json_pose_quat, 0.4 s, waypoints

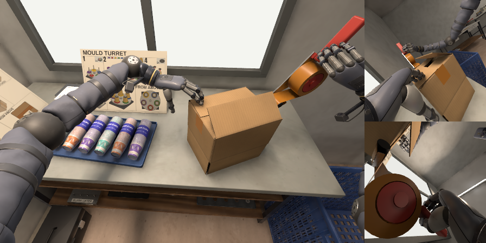R 666 -402 1158, 91 28 30, -38 86 35, 16, tips 12 30 124, 21 62 126, 4 61 125, -12 61 120, -28 58 109. L 596 20 991, -11 -47 -88, 7 88 -47, 96, tips 15 10 124, 21 -104 125, 5 -104 125, -13 -105 122, -28 -102 103. Base. Head 4 46. Camera 129 4 1391, 70 4 -72, 6 -100 0
{"right": {"position": [0.666, -0.402, 1.158], "rotation": [0.760, 0.023, 0.593, 0.265], "gripper": 0.016, "thumb": [0.012, 0.030, 0.124], "index": [0.021, 0.062, 0.126], "middle": [0.004, 0.061, 0.125], "ring": [-0.012, 0.061, 0.120], "little": [-0.028, 0.058, 0.109]}, "left": {"position": [0.596, 0.020, 0.991], "rotation": [0.044, -0.048, -0.968, 0.242], "gripper": 0.096, "thumb": [0.015, 0.010, 0.124], "index": [0.021, -0.104, 0.125], "middle": [0.005, -0.104, 0.125], "ring": [-0.013, -0.105, 0.122], "little": [-0.028, -0.102, 0.103]}, "base": [0.000, 0.000, 0.000], "head": [0.062, 0.800]}

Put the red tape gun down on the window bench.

{"right": {"position": [0.672, -0.411, 1.068], "rotation": [0.730, 0.082, 0.635, 0.237], "gripper": 0.001, "thumb": [0.015, 0.059, 0.113], "index": [0.021, 0.047, 0.120], "middle": [0.004, 0.049, 0.120], "ring": [-0.012, 0.058, 0.119], "little": [-0.030, 0.057, 0.109]}, "left": {"position": [0.595, 0.022, 0.978], "rotation": [0.051, -0.045, -0.973, 0.221], "gripper": 0.085, "middle": [0.004, -0.082, 0.127], "little": [-0.028, -0.103, 0.103]}}
